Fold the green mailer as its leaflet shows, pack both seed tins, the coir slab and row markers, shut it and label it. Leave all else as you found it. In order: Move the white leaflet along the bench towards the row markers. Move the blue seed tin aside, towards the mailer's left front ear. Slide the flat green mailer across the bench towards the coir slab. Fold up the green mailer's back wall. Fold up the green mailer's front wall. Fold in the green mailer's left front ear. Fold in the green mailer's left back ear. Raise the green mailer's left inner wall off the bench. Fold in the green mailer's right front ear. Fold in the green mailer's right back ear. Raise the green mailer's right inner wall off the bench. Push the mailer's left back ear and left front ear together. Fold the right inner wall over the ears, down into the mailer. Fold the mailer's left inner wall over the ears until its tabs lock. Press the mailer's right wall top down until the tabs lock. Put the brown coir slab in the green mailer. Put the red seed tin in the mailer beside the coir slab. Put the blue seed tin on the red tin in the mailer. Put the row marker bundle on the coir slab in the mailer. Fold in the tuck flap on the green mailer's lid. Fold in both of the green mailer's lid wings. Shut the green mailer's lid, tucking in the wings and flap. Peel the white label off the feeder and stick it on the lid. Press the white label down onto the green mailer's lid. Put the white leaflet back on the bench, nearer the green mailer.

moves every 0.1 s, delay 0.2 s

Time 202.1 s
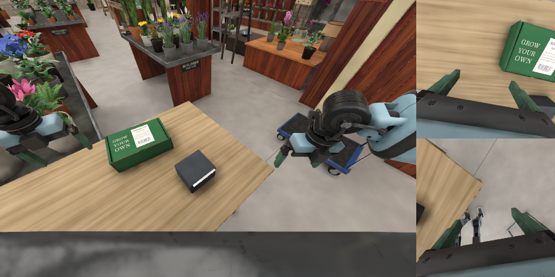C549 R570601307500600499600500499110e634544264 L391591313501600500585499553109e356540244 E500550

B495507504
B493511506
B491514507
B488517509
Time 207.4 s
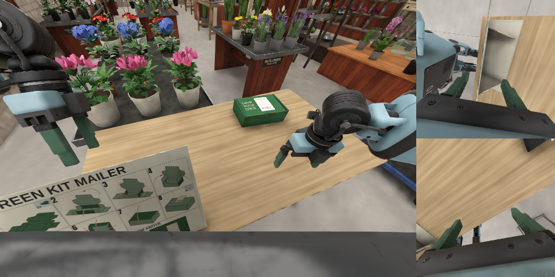C549 R570601307500600499600500499110e634544264 L434561294516587454474549583071e368527269 E500550

L500500500500500499500
L500502499500500499495
L503515492
L505527485501500499490
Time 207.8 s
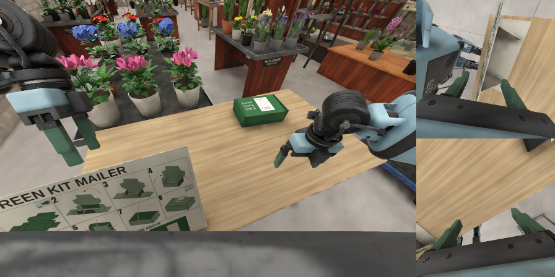C549 R570601307500600499600500499110e634544264 L436561293518586453470551581071e368527269 E500550

L506529484
L505526486500500500491
L505524487
L505521488e497503496
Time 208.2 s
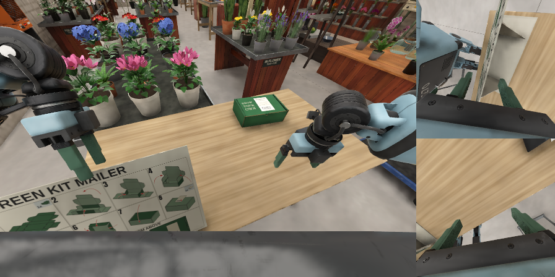C549 R570601307500600499600500499110e634544264 L438570288519586453470550581059e366531267 E500550

L503513493e497502497
Le499500499
hold
L500499500500500500460
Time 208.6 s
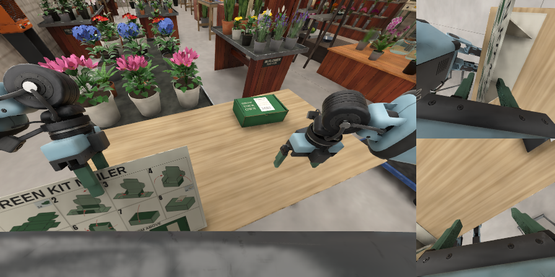C549 R570601307500600499600500499110e634544264 L439579283518586453470550581050e365533266 E500550

L499501500500500500460
L500500500500500500460
hold
L500500500
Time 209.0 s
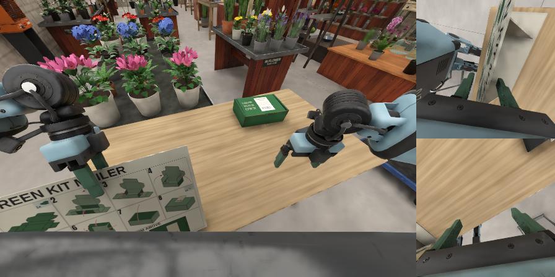C549 R570601307500600499600500499110e634544264 L439579283518586453470551581050e365533265 E500550

L500500500500500500460
L500500500500500500473
hold
hold
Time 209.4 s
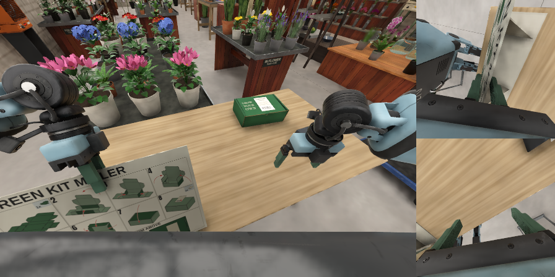C549 R570601307500600499600500499110e634544264 L439579283518586453470551581013e365533265 E500550

hold
L500498500500500500500
L500491500
L500482500
L500478500
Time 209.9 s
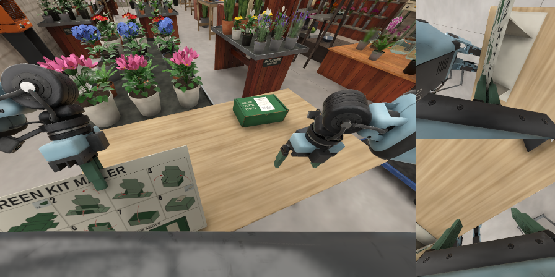C549 R570601307500600499600500499110e634544264 L439578283518586453470550581003e365533265 E500550

L500478501
L500487500
L500495500
hold
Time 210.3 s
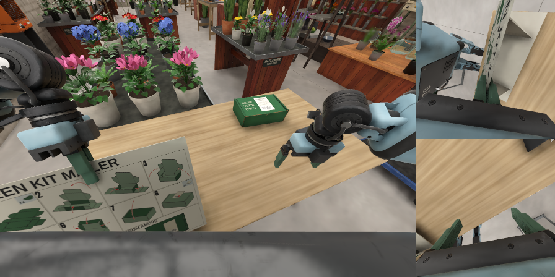C549 R570601307500600499600500499110e634544264 L439569283518587453470550581003e365530265 E500550

hold
R517496496 L517500507
R536491493 L534500513
R549489491 L544499516499500500500e530490537
R552488490 L546498517e532489535
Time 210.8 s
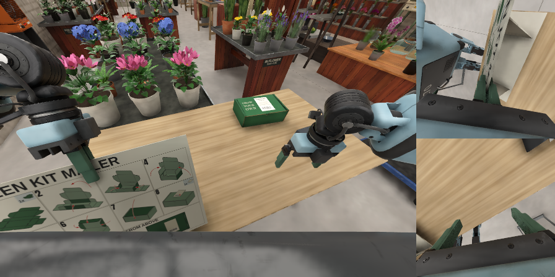C549 R573600306500600499600500499110e636543262 L442569284519587453470550581003e368529268 E500550

R545489490 L546499518500499500500e535492534
R534491493 L545499518e536494531
R519496496 L545500518e539494529
L546499518
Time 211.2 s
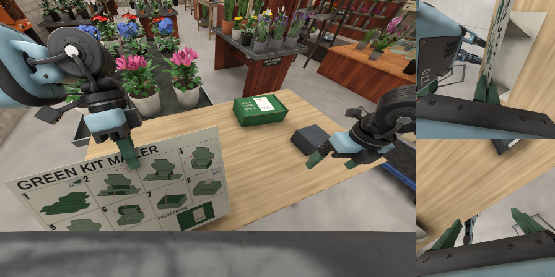C549 R594595302500600499600500499110e643542243 L462569292519586453470550581003e382526284 E500550

R500500500 L546499518500499500500
L545499518
L545499518
L546499518
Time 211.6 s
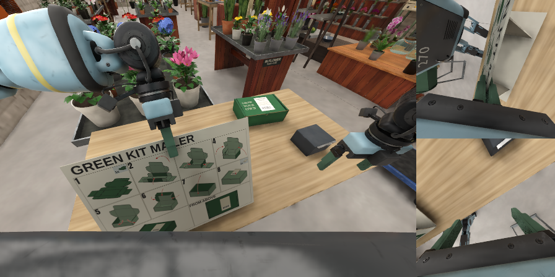C549 R599594301500600499600500499110e644542239 L482569299519586453469551580003e400523296 E500550

L546499517500499499500e546498512
L545500517
L539502516
L531506512
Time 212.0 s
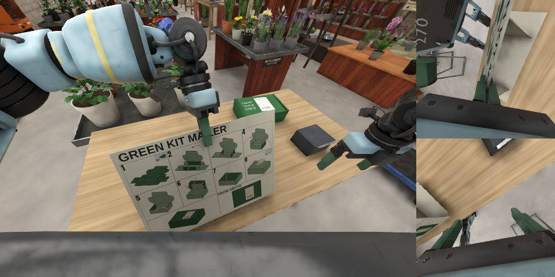C549 R599594301500600499600500499110e644542239 L503569306519586453469551580003e421523302 E500550

L517514507
L505520503
L500518501
L499512500
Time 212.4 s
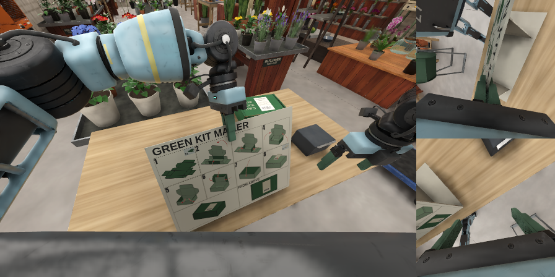C549 R598594301500600499600500499110e644541239 L516572311520586453469551580003e435526304 E500550

L499505500
hold
L500499500
hold
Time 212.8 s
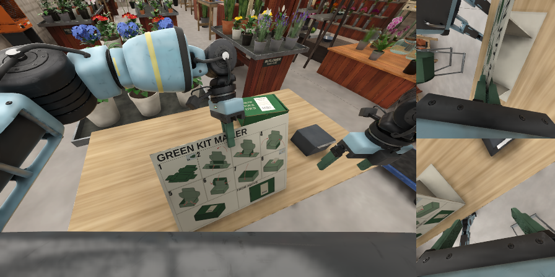C549 R599594301500600499600500499110e644542239 L517578312520586453468551580003e435529305 E500550

L500500500500500500540
L500500500500500500540
L500500500500500500540
L500500500500500500537
hold
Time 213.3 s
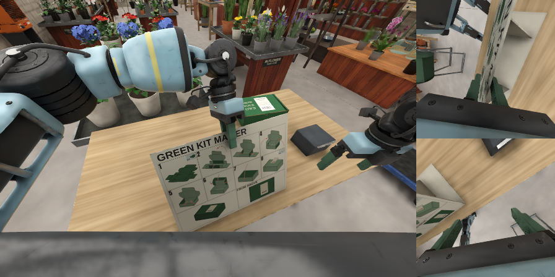C549 R599594301500600499600500499110e644542239 L517578312520586454468551580030e435529305 E500550

hold
L499498500
L498490505
L496480511
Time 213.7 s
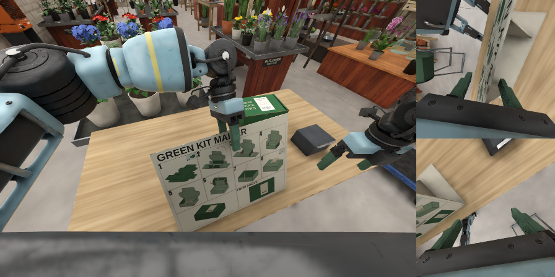C549 R599594301500600499600500499110e644542239 L517578312520586454468551580059e435529305 E500550

L494474514
L494471515500500500508
L494468516
L495466515500500501529
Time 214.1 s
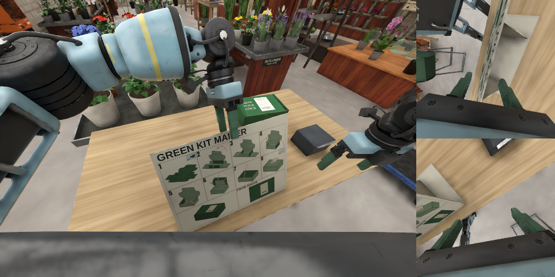C549 R599594301500600499600500499110e644542239 L515569316520586454468551580059e436526304 E500550

L497469509
L499475502500500500528e506484496
L500478500
L500480500
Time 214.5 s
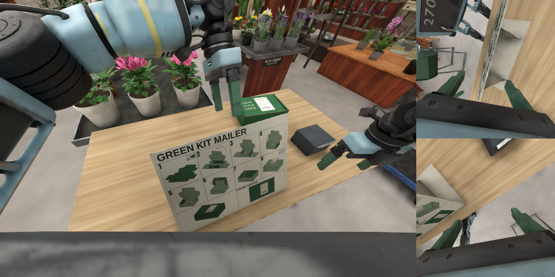C549 R599594301500600499600500499110e644542239 L513555321520586453468551580096e439520303 E500550

L500489500
L500496500
hold
hold
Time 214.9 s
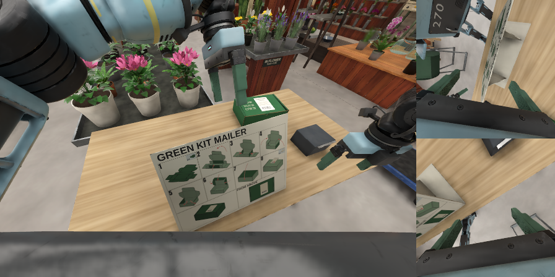C549 R599594301500600499600500499110e644542239 L513548322520586453468551580109e441515302 E500550

hold
hold
hold
hold
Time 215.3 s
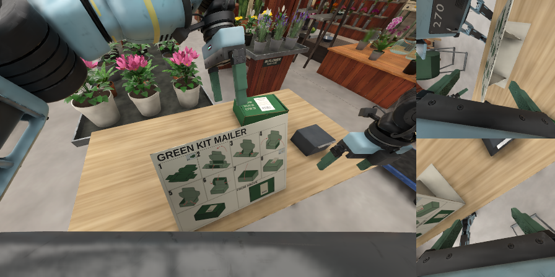C549 R599594301500600499600500499110e644542239 L513548321520586453468551580109e441515302 E500550

hold
hold
hold
hold
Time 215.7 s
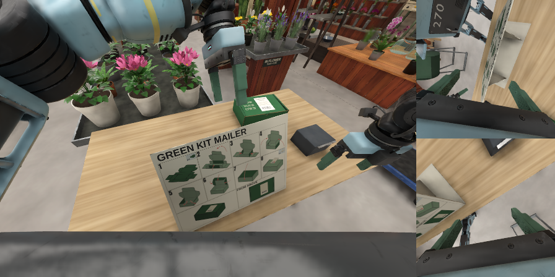C549 R599594301500600499600500499110e644542239 L513548321520586453468551580109e441515302 E500550

done
